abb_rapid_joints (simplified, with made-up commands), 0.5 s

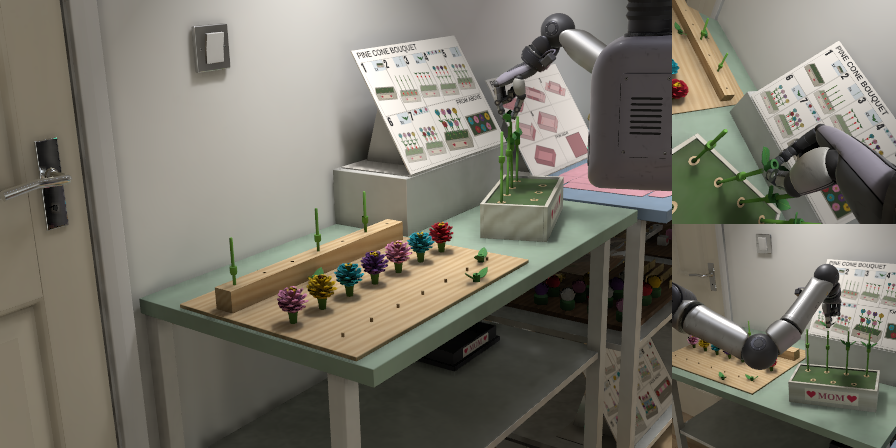R joints 150 117 65 96 -101 -86 -17, 355 -528 1009, 1 1 -100, 100 -2 1, 1, tips 13 29 104, 13 47 105, 6 38 53, -8 35 47. Torso joints 768. Base. Camera -15 1337 1311, 37 -89 -27, -93 -38 -5
MoveAbsJ [149.7,117.3,64.7,96.1,-100.8,-85.5,-17.1], v10, fine, tool0;
g_MoveTo 1.4;
Set_thumb [12.8,28.7,104.0];
Set_index [13.4,47.2,105.5];
Set_middle [5.5,38.2,52.7];
Set_ring [-8.2,35.4,47.4];
Set_torso [767.6];
Set_base [0.0,0.0,0.0];

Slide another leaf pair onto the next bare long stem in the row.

MoveAbsJ [146.6,119.2,65.6,95.1,-97.1,-81.3,-19.6], v30, fine, tool0;
g_MoveTo 0.0;
Set_thumb [13.7,36.9,101.5];
Set_index [14.7,39.1,102.4];
Set_middle [5.5,37.6,53.3];
Set_ring [-8.2,34.6,48.1];
Set_base [0.0,-0.1,0.0];
